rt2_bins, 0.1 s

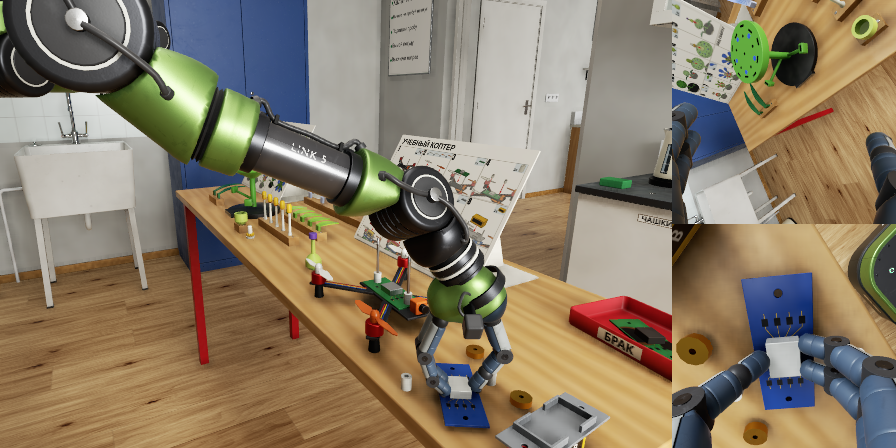R 474 -396 805, 0 0 -100, -73 68 0, 22, tips 0 -20 145, 12 19 146, -12 19 146. L 482 494 1065, 59 41 -70, -58 -39 -72, 126, tips 0 75 145, 12 -74 147, -12 -74 147. Base. Camera 52 -688 1148, 59 76 -27, 79 -62 -1

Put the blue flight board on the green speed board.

0 131 133 139 128 128 132 240 128 128 128 128 128 128 128 128 128 128 128 128 128 128 128 0 128 128 128 128 128 128 128 128 128 128 128 128
